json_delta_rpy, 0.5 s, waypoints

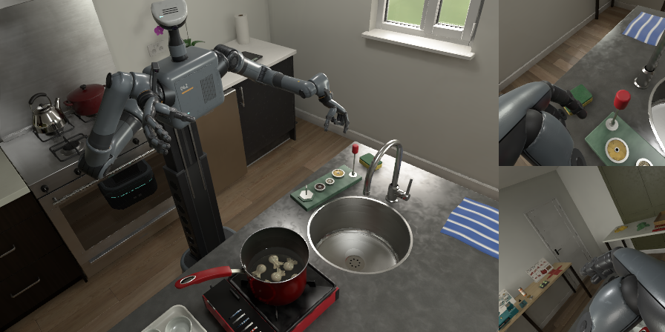R 511 -382 1584, 89 25 -37, 29 -96 5, 96, tips 17 -13 122, 29 106 123, 6 107 125, -18 107 121. L 516 414 1141, 17 -49 -85, -58 -75 31, 49, tips 17 -1 124, 27 -89 125, 6 -44 75, -13 -40 67. Base. Camera 1239 -839 2100, -57 54 -62, 75 66 -11

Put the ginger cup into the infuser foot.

{"right": {"position": {"x": 0.4, "y": -0.1, "z": -0.1}, "thumb": {"thumb_x": 0.0, "thumb_y": 0.1, "thumb_z": 0.0}}, "left": {"position": {"x": 29.3, "y": -43.0, "z": -147.7}, "rotation": {"roll": 12.0, "pitch": -9.7, "yaw": 22.4}, "grip": 0.48, "thumb": {"thumb_x": 0.1, "thumb_y": -2.6, "thumb_z": -0.2}, "index": {"index_x": 0.1, "index_y": -0.2, "index_z": 0.4}, "middle": {"middle_x": 0.0, "middle_y": -0.4, "middle_z": 0.1}, "ring": {"ring_x": 0.1, "ring_y": -0.1, "ring_z": 0.2}}, "base": {"forward": -0.1, "left": 0.0, "turn_left": 0.0}}
